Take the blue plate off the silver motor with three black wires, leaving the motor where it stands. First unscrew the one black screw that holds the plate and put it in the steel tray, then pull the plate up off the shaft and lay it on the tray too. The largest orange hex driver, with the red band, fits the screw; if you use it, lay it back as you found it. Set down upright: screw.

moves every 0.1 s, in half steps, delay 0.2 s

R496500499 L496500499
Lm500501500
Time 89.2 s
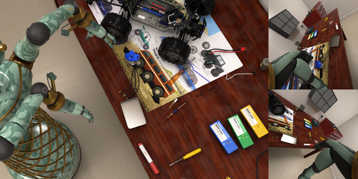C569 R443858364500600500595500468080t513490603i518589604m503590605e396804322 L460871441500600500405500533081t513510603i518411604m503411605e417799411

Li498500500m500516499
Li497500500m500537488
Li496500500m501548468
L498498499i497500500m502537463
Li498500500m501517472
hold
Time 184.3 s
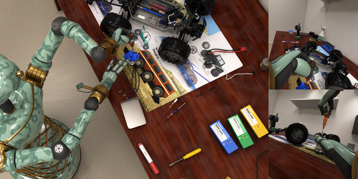C569 R467917431502569572576452543025t546587563i522620581m503629585e421898341 L494870443582556510522484404000t513465603i515459603m506461551e424857450

L499500498500538500500t502480490i502514493e498546543
Rm498497503 L498500499500538500500t502478489i502516492e501550540
R494502498m498496504 L498500499500536500500e501550534
L498500499501536498500t502480491i501514493e503550528
Rm498497503 L499500498501536498500i502514493
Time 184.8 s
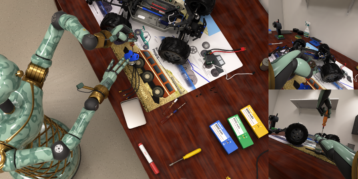C569 R467916431502569573576452543024t546587563i522620581m503628586e421898341 L494870442580556480486484402000t513465603i515458604m506461552e421867462

L499500498500536500500e501542519
L498500499500538500500
L498500499500536500500t503479490e499534512
L497500497500536500500t503476488i503517491
L497500497500538500500t503479490i503514493
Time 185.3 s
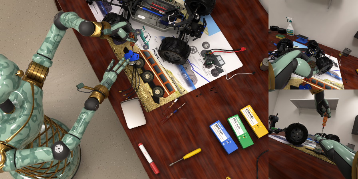C569 R467916431502569573576452543024t546587563i522620581m503628586e421898341 L493870441568556453453484413000t513466603i514458604m506461552e421879468

Rm499497503 L498500499500538500500t503477488i503517491
L498500499500536500500t503478489i503515492
L497500497500536500500t503479490i503514493
L497500497500536500500
L499500498501536498500t503478489i503515492
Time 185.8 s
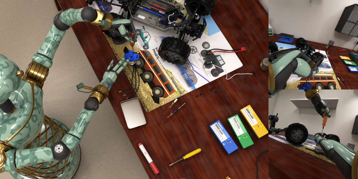C569 R467917431502569573576452543024t546587563i522620581m504629586e421899341 L493870441547556432425484436000t513465603i514458604m506461552e419884470

L498500499502538499500t504475487i504518491
L496500499502538501500t504473485i504520489
Rm498497502 L497500497500536500500t503479490i503514493
L497500497500536500500
L497500497500536500500t503477488i503517491
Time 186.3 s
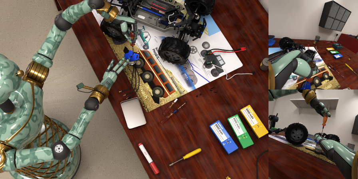C569 R467917431502569573576452543024t546587563i522620581m504628586e421899341 L492870440520556419407484466000t513465603i515458604m506461552e421882469

Rm498499502 L497500497500536500500t504474486i504519489
Rm497499501 L496500499502534501500t504472484i505522487
Rm497499502 L496500499501522498500
Rm498497504 L495500496
Rm498496504 Lt504474486i504518490
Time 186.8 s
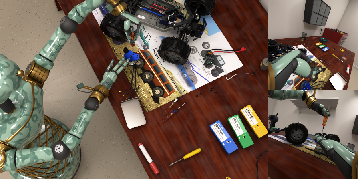C569 R467917431502569572576452543025t546587563i522620581m504629585e421899341 L491870440492556417401484498000t513465603i515458603m506461552e428874461

Rm498497504 Lt503479490i502513494
hold
L497504497
Rm498498502 L497506497502498501500
Rm498498502 L496506499501484502500i501515493
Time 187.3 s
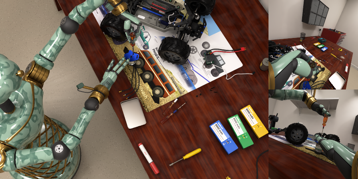C569 R467916431502569572576452543025t546587563i522620581m504629586e421898341 L491870440492555417401485500000t513465603i516458604m506461552e428874460

L498506499499468502500t503477489i502518491
Rm498498502 L498504499498462499500t503475486i502520488
L498504499498462499500t504472484i504523486
R496502499 L498504499500462500500
L498504499500462500500
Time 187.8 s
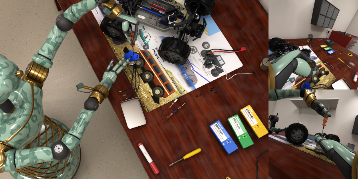C569 R467917431502569572576452543025t546587563i522620581m503629585e421899341 L491870440511556418404484477000t513465603i515458604m506462551e423879467

Rm498497503 L499504498500462500500i504521487
L499504498500462500500
Rm499497503 L498504499498462499500
L498504499498462501500
L500504500499462502500i504521488
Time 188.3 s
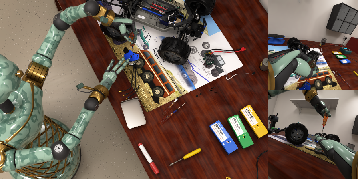C569 R467917431502569572576452543025t546587563i522620581m503629585e421899341 L492870440539556427418485445000t513465603i515458603m506462551e419884470

L500504500500462500500
Rm499496504 L498504499500462500500e510498494
L498504499500462500500
L498504499500462500500i504522487
L499504498498462499500
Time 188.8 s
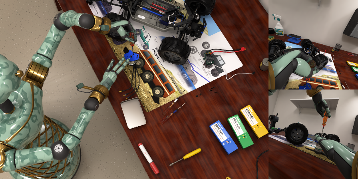C569 R467917431502569572576452543025t546587563i522620581m504629585e421899341 L493870441562556445443485419000t513465603i515458604m506462551e420883470

R494502498m498496504 L501504498498462499500
Rm498496505 L500504500499462502500
L498504499499462502500
L498504499500462500500
L500504500500462500500
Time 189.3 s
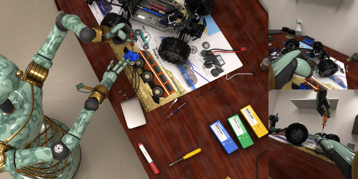C569 R467917431502569572576452543025t546587563i522620581m504629585e421899341 L493870442577556470475484405000t513465603i515458604m506462551e423877465

Rm498496504 L500504500500462500500
L498504499500460500500
L498504499498460499500
L500506500500462500500e513470462
L500506500500462500500e506462458
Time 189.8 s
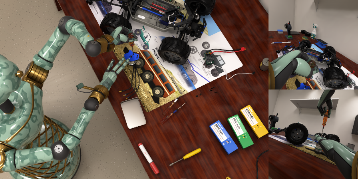C569 R467917430502569573576452543025t546587563i522620581m504629585e421899341 L493870443583556500510485402000t513465603i515458604m506462551e428869457

L500506500500462500500e505462454
L500506500500462500500t503472484
L499506502500462500500
L499504502500464500500
L500504500500478500500
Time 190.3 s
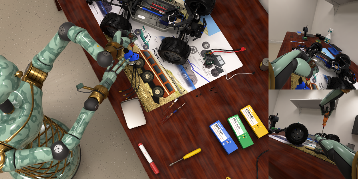C569 R467917430502569572576452543025t546587563i522620581m504629585e421898341 L493871444577556529544485412000t514465603i515458604m506462551e431859445

hold
hold
L498502501
R496500499 L498500499501502498500e494494498
L499500498501516498500e480488511
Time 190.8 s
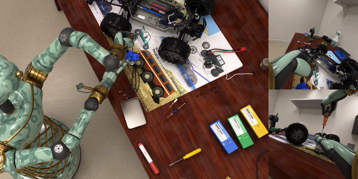C569 R467917430502569572576452543025t546587563i522620581m504629585e421898341 L493870444573556539556485418000t514465603i515458604m506462551e432857438

L497500497500530500500
L496500501500536500500t503475486i504519489
L496500501500538500500t502480490i502514493
L496500499500538500500t502479489i503515492
L499500498500536500500t502476487i503518490e485524546
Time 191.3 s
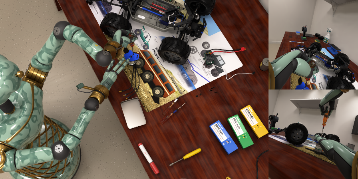C569 R467917431502569573576452543024t546587563i522620581m504628586e421898341 L493870444580556522536485408000t513465603i515458604m506462551e426855444

L499500498500536500500t502478489i503516492
L499500498500536500500t502480490i503514493e489536545
L498500499500538500500t502477488i503517491e498546543
L498500499500538500500t502479489i503516492e501550540
L498500499500536500500t503476487i504518490e501550534
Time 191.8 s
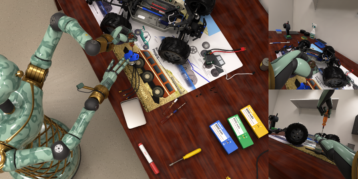C569 R467916431502569573576452543024t546587563i522620581m504628586e421898341 L493870443583556492501484401000t513465603i514458604m506461552e421861457

Rm497497503 L498500499500536500500t502479489i503516492e503550528
L499500498500536500500t502480490i503514493
L499500498500536500500e501542519
L496500499500536500500i503514493
Rm498498503 L498500501500536500500
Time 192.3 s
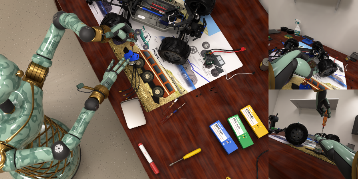C569 R467916431502569573576452543024t546587563i522620581m504628586e421898341 L493870442574556463466484407000t513465603i514458604m506461552e421874466

L498500499500538500500t502477488i503517491
L497500497500538500500t502480490i503514493
Rm498496504 L497500497501536498500
Rm498495505 L498500499501536498500
Rm498496504 L498500499500536500500
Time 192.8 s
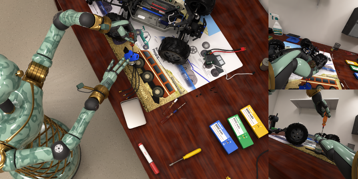C569 R467917431502569573576452543025t546587563i522620581m504629586e421898341 L493870441556556439435484426000t513465603i515458604m506461552e419882470

Rm498498502 L499500498500538500500
Rm498499501 L499500498500538500500
L496500499502536501500
L496500499502536501500t502479489i503516492
L497500497500536500500t502480490i503514493e518490486
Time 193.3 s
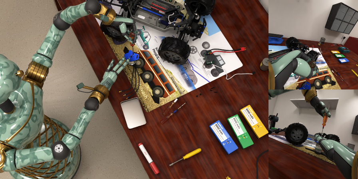C569 R467917431502569573576452543025t546587563i522620581m504629586e421898341 L492870440531555423413484453000t513465603i514458604m506462551e419883470

L497500497500536500500t502477489i503517492
L499500498500538500500t502480491i503514493
L498502499500538500500t502477489i503517491
L496502499502534499500t503475487i504520489
L497500497502520499500t504472484i505522487
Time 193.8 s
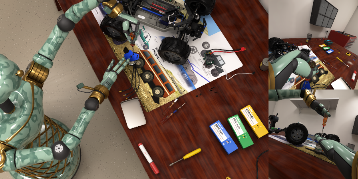C569 R467917431502569572576452543025t546587563i522620581m504629585e421898341 L491870440502555417402484487000t513465603i514458604m506462551e424879466

L497500497t503474486i504519489
Lt502480490i503514493
hold
L494502498500500500500
Rm497498501 Li503514493
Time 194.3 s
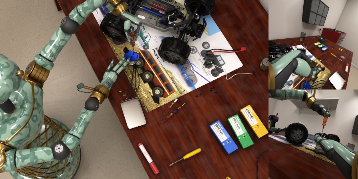C569 R467917431502569572576452543025t546587563i522620581m504629585e421898341 L491870440492556417401484499000t513465603i514458604m506461552e429874460

L497506497500498500500
Rm497497502 L499506498500484500500
R494502498m498498502 L496506499500468500500t502477488i503517491
Rm498499501 L496506499500462500500t503474486i504520489
L498506499500462500500t503472484i504522487
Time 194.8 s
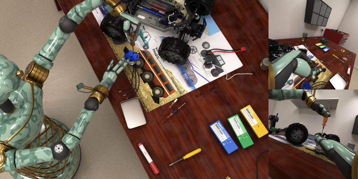C569 R467917430502569572576452543024t546587563i522620581m503629585e421898341 L491870440499556417402485491000t513465603i514458604m506462551e427876463

L501506498499462502500i504522487
Rm499499502 L501506498498462501500
L499506498498462499500
Rm499498503 L498506499500462500500t504472484
Rm499496504 L500506500499462502500
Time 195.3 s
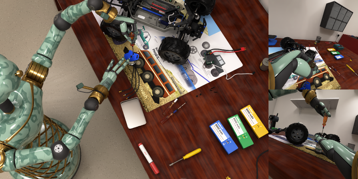C569 R467917430502569572576452543025t546587563i522620581m503630584e421898341 L492870440528556422411485457000t513465603i515458603m506461551e420883469

Rm499496504 L500506500499462502500
Rm499496504 L500506500500462500500
Rm499496504 L501506498498462499500
Rm499496505 L499506498498462499500
L498506499500462500500
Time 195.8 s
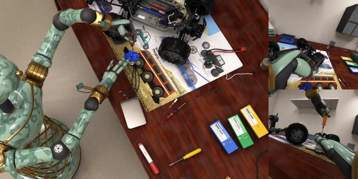C569 R467917430502569572576452543025t546587563i522620581m503629585e421898341 L492870441554556437432485429000t513465603i515458603m506461551e419884470

L500506500500462500500
L501506498498462499500e516484486
Rm499496504 L500506500498462499500
L500506500499462502500
L500506500499462502500
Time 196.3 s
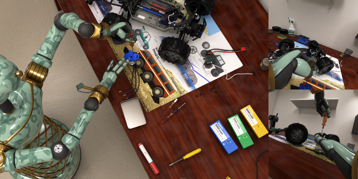C569 R467916430502569573576452543025t546587563i522620581m504629586e421898341 L493870441573556460461485409000t513465603i515458603m506461551e421879468

L501506498498462499500
L500506500498460499500
L500506500500462500500
L500506500500462500500
L500506500500462500500
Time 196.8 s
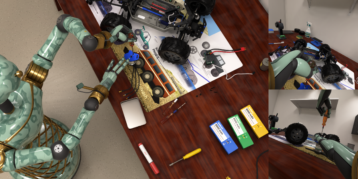C569 R467917430502569573576452543024t546587563i522620581m504629586e421898341 L493870443582556488496484401000t513465603i515458603m506461551e426872461

L501506498500462500500e515472461
L501506498500462500500e508464457
Rm499497503 L500506500500462500500e505462454
L499506502500462500500
L499506502501462498500
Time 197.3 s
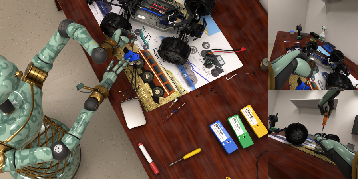C569 R467917430502569573576452543024t546587563i522620581m504629586e421898341 L493871443581556518531485406000t513465603i515458603m506462551e430863451

L499504502500464500500
L500504500500478500500
hold
Rm498497504
R494502500
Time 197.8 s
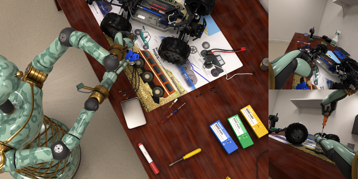C569 R467917430502569573576452543025t546587563i522620581m504629585e421898342 L493871444573556539555485418000t513465603i515458603m506462551e432857438

hold
hold
Lt503470482i504523486
R496500501 L498502499501502498500t504469481i505524485e495494496
L498500499501516498500e480488511
L498500499500530500500
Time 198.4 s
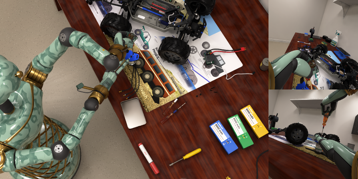C569 R467917430502569573576452543025t546587563i522620581m504629585e421899341 L493870444573556539555485418000t513465603i515458603m506461551e432856438

L496500501500536500500
L496500499500536500500t503472484i504522488
L496500499500536500500t503473485i504520489
L496500499500538500500t502476488i503518491e485524548
L498500499500538500500i503518490
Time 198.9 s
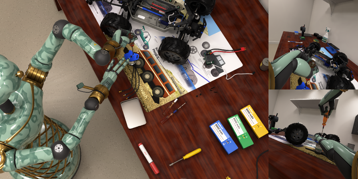C569 R467917431502569573576452543025t546587563i522620581m504629586e421898342 L493870444581556519532485407000t513465603i515458604m506461551e425856447

R492502498 L498502499500536500500t502477488i503517491e490534543
Rm498497503 L499502498500536500500t503474486i504520489e496544543
L499502498500538500500t503471484i504522487e501552540
Rm498497502 L500502500500538500500t504469481i505525484e503554534
L500500500500536500500e503550528
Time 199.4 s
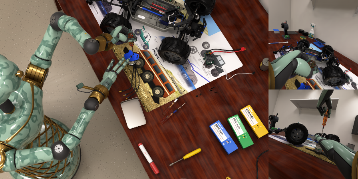C569 R467916431502569573576452543025t546587563i522620581m503629586e421898341 L493870443582556489497484401000t513465603i515458604m506461551e421864460

Rm499497502 L498500499500536500500
Rm499496503 L499500498500536500500e500544521
Rm499498502 L497500497500536500500t504472484i504521487
Rm499499501 L498502499501536498500t503477489i503516492e498538514
L498502499501538498500t503474486i503518490
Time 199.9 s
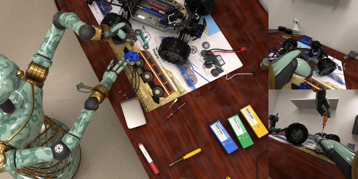C569 R467917431502569572576452543024t546587563i522620581m503629585e421898341 L493870442573556460462484409000t513465603i515458603m506461551e421877467

L498502499502538501500t503476487i503517491
L498500499500536500500t503473485i504521488
Rm499499502 L498500499500536500500t504470482i505523485
L499500498500536500500t504471483i504522486
Rm499498503 L499500498500536500500t504470482i504523486
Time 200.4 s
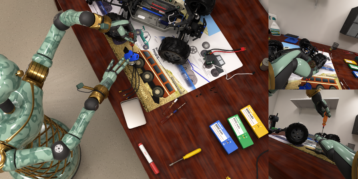C569 R467917431502569572576452543025t546587563i522620581m504629584e421898341 L492870441555556437433485428000t513465603i515458604m506461551e419884470

Rm499495505 L498500499500538500500t503476487i503517491
Rm499495506 L498500499500538500500t503477489i503515493
L497502497500536500500
Rm498496505 L497502497502536501500i503516492
L498502499502538501500t503476487i504519490
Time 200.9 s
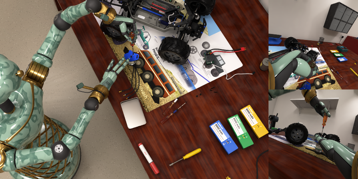C569 R467917431502569572576452543024t546587563i522620581m504628586e421898341 L492870441529555422411484456000t513465603i515458604m506461551e420883470

L498502499500538500500t504473485i505522488
Rm498497503 L499502498500536500500t504470482i505524485
L499502498502534501500t504469481i505525484
L497502497502522501500
hold
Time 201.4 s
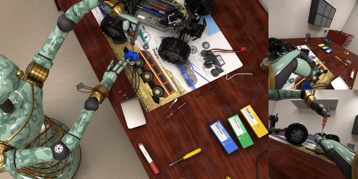C569 R467916431503569573576452543024t546587563i522620581m504628587e421899341 L491870440499555417402484490000t513465603i514458604m506462551e425877464

Lt505469481
hold
hold
Rm498498503 L496504499
L496506499500496500500
Rm498498502 L496508499500482500500
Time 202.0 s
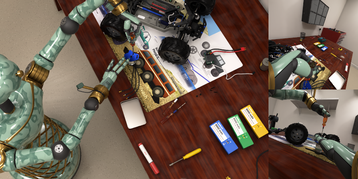C569 R467916431503569573576452543024t546587563i522620581m504628586e421899341 L491870440491556418401484500000t513465603i515459603m506461551e429873460

L498508499500468500500
Rm498497503 L498506499500464500500
Rm498498501 L499506498500462500500
R496504499 L501506498500460500500
L500506500498462499500
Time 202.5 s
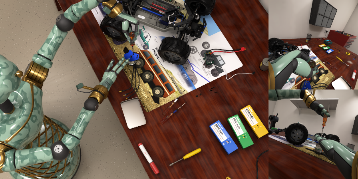C569 R467916430503569573576452543024t546587563i522620581m503628587e421899341 L491870440507556417403485481000t513465603i515459603m506461551e423879467

Rm499499500 L498506499498462501500
Rm498499500 L499506498499460502500
Rm498499500 L501506498500460500500
Rm498499499 L500506500498462499500
Rm498499499 L498506499498462499500
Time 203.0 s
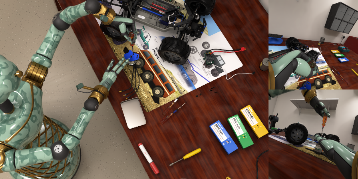C569 R467916430503569573576451543024t546587563i522620581m504628587e421899341 L492871441536556425416484448000t513465603i515459603m506461551e419884470

Rm498499498 L499506498500462500500e507504498
Rm498500497 L501506498500462500500
Rm498500497 L501506498498460499500
Rm498499498 L499506498498460499500
L499506498500462500500
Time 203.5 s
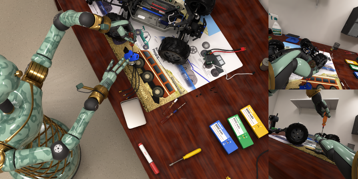C569 R467917430502569572576452543025t546587563i522620581m504629584e421899341 L492871441560556443440485422000t513465603i515459603m506461551e420883470

L501506498501462498500
Rm500499501 L500506500499462498500
Rm500499502 L500506500498462499500
L501506498500462500500
Rm500499503 L501506498501460498500
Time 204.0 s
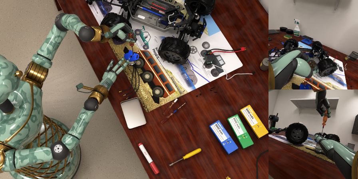C569 R467917430502569572576452543025t546587563i522620581m502629582e421898341 L493871442576556468471485406000t513465603i515459603m506461551e423877466

L500506500499460498500
Rm501499503 L500506500499462498500
L500506500501462498500
Rm500498503 L500506500501462498500e511468461
Rm500498503 L500506500500462500500e504460457
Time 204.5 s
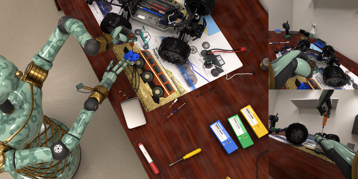C569 R467917430502569572576452543025t546587563i522620581m503629583e421898341 L493871443583556497507484401000t513465603i515459603m506461551e428869458

L500506500499462498500e505462454
Rm500496505 L500506500501462498500e506468450
Rm500498504 L499506502501462498500e509472446
L501504502501464498500
Rm499498503 L504504501501478498500
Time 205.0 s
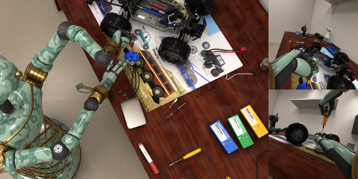C569 R467917430502569573576452543025t546587563i522620581m504629585e421899341 L493871444578557526541485410000t513465603i515459603m506461551e430859445

Rm499499501
Rm498498503
Rm498498502
hold
L500504500
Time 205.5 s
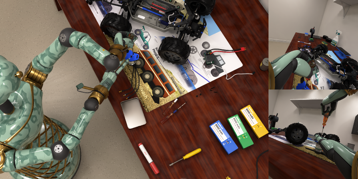C569 R467917430502569573576452543025t546587563i522620581m504630585e421898342 L493871444573557539556485418000t513465603i515459603m506461551e432857438

L498502499
R496502501m498499501 L498500499501502498500e494494498
L498500499501516498500e480488513
Rm497499500 L496500499501530498500
L496500499501536498500
